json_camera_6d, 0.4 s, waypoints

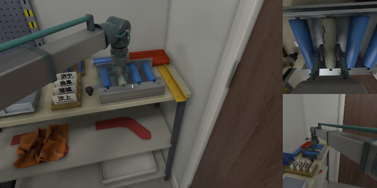R -90 -74 836, -3 72 70, 97 -14 19, 34. Base. Camera 522, 1 -76 -65
{"arm": {"position": [-0.090, -0.074, 0.836], "rotation": [-0.234, -0.683, 0.692, 0.972, -0.144, 0.187], "gripper": 0.034}, "base": [0.000, 0.000, 0.000]}

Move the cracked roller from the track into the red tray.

{"arm": {"position": [-0.090, -0.077, 0.834], "rotation": [-0.235, -0.655, 0.718, 0.972, -0.149, 0.183], "gripper": 0.027}, "base": [0.000, 0.000, 0.000]}
